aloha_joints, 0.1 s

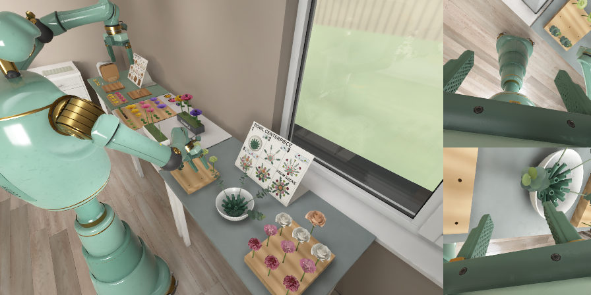R joints 32 32 -53 77 62 -122 73, 418 -363 1006, -3 -54 -84, 8 -84 53, 69. L joints 122 11 -104 64 163 -121 93, 486 69 1493, 0 0 -100, 0 -100 0, 110. Torso joints 606. Base. Camera -317 -873 1816, 70 37 -61, 44 -90 -3
[2.137, 0.196, -1.807, 1.121, 2.844, -2.118, 1.625, 1.00, 0.562, 0.562, -0.931, 1.347, 1.074, -2.125, 1.269, 0.62, 0.606, 0.000, 0.000, 0.000]

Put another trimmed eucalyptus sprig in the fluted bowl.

[2.137, 0.195, -1.807, 1.121, 2.843, -2.118, 1.625, 1.00, 0.500, 0.627, -0.899, 1.556, 1.158, -2.132, 1.269, 0.66, 0.606, 0.000, 0.000, 0.000]
